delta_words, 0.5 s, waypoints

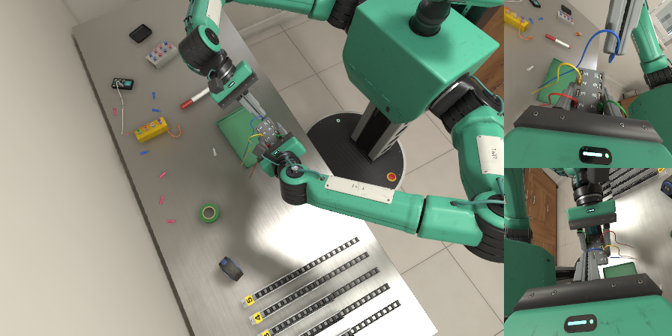R -10 688 423, 61 68 -40, -78 43 -46, 2. L 19 768 405, -25 46 85, 78 -43 46, 50. Base. Camera 988, -4 93 37, 100 4 0

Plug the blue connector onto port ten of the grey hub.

R right 11 down 16 near 1 tipaway 0 close 2 L away 1 close 10 B500500500
